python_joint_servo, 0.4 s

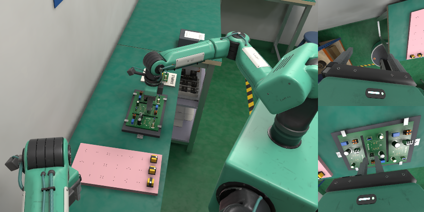R joints 88 52 -92 110 -92 87 36, 549 -250 67, 0 0 -100, 38 -92 0, 22. L joints 109 75 -90 122 104 -103 49, 439 375 223, 0 0 -100, 0 -100 0, 110. Torso joints 543. Camera 109 632 915, 31 -69 -65, -86 -49 11
right.servo_j([1.543, 0.906, -1.607, 1.917, -1.612, 1.524, 0.620])
right.gripper.move(0.022)
left.servo_j([1.908, 1.314, -1.565, 2.133, 1.824, -1.802, 0.849])
left.gripper.move(0.110)
torso.move(0.543)

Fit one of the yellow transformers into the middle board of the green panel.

right.servo_j([1.557, 0.805, -1.615, 2.062, -1.611, 1.530, 0.315])
right.gripper.move(0.035)
left.servo_j([1.907, 1.314, -1.566, 2.133, 1.823, -1.802, 0.849])
